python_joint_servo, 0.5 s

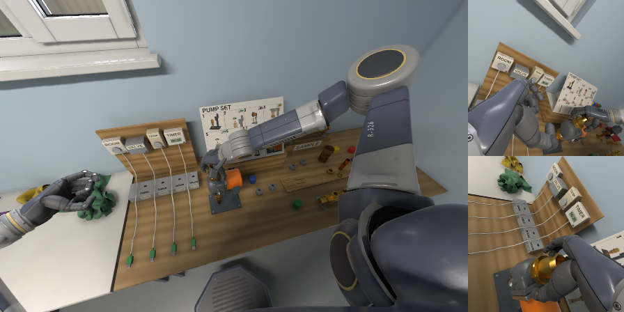R joints 26 109 -123 104 68 -26 54, 473 -31 274, -1 -1 -100, 74 67 -1, 73, tips 14 3 124, 24 91 126, 6 91 125, -10 40 66, -22 39 60. L joints 91 31 -49 101 99 -88 20, 413 290 400, 8 -95 -30, -100 -9 0, 30, tips 16 -16 107, 16 -78 107, 6 -44 74, -10 -40 66, -22 -39 59. Torso joints 779. Base. Head -14 49. Camera 109 -18 787, 64 -16 -75, -25 -97 0
right.servo_j([0.461, 1.911, -2.138, 1.817, 1.190, -0.452, 0.934])
right.gripper.move(0.073)
right.move_thumb(0.014, 0.003, 0.124)
right.move_index(0.024, 0.091, 0.126)
right.move_middle(0.006, 0.091, 0.125)
right.move_ring(-0.010, 0.040, 0.066)
right.move_little(-0.022, 0.039, 0.060)
left.servo_j([1.584, 0.538, -0.853, 1.759, 1.732, -1.531, 0.357])
left.gripper.move(0.030)
left.move_thumb(0.016, -0.016, 0.107)
left.move_index(0.016, -0.078, 0.107)
left.move_middle(0.006, -0.044, 0.074)
left.move_ring(-0.010, -0.040, 0.066)
left.move_little(-0.022, -0.039, 0.059)
torso.move(0.779)
base.move(0.000, 0.000, 0.000)
head.move(-0.251, 0.851)

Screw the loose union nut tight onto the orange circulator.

right.servo_j([0.595, 1.674, -1.917, 1.665, 1.794, -0.588, -0.236])
right.move_ring(-0.010, 0.041, 0.066)
right.move_little(-0.021, 0.039, 0.060)
left.servo_j([1.585, 0.536, -0.854, 1.757, 1.731, -1.532, 0.353])
left.move_little(-0.021, -0.039, 0.059)
torso.move(0.780)
